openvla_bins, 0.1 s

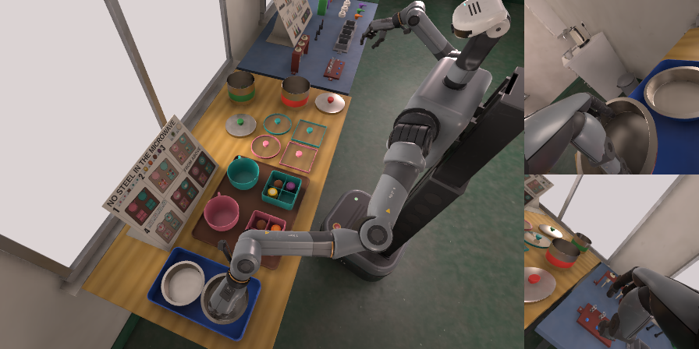R 514 -635 1370, -22 47 85, -92 -38 -3, 26, tips 17 17 123, 26 76 125, 6 43 74, -13 41 66. L -114 385 858, 0 55 84, 58 -68 45, 61, tips 15 11 122, 27 -89 128, 6 -44 75, -13 -41 66. Base. Camera 1026, -1 -56 -83

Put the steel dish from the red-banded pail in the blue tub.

128 128 128 128 128 128 69 128 128 128 128 128 128 128 128 128 128 128 128 128 132 135 128 129 129 234 128 128 128 128 128 128 128 128 128 128 128 128 128 128 128
